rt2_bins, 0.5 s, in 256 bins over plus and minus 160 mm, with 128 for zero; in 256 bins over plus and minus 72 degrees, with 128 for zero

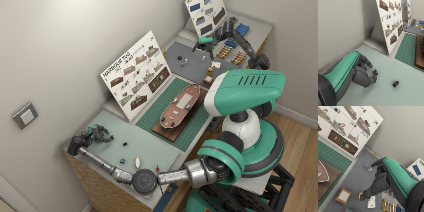R 468 -346 176, 1 1 -100, 100 -1 1, 72, tips 15 -12 123, 15 105 124, 6 44 74, -9 40 66, -21 39 60. L 634 296 36, -41 -49 -76, -77 63 1, 16, tips 15 -25 124, 15 -69 125, 7 -44 74, -10 -41 65, -22 -39 60. Base. Camera 26 771 1155, 35 -53 -77, -84 -55 0

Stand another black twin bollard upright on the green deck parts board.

0 128 128 128 128 128 128 65 128 128 128 128 128 128 128 128 128 128 128 128 128 128 128 125 124 125 128 129 131 213 128 128 128 128 128 128 128 128 128 128 128 128 128 128 128 128 128 128
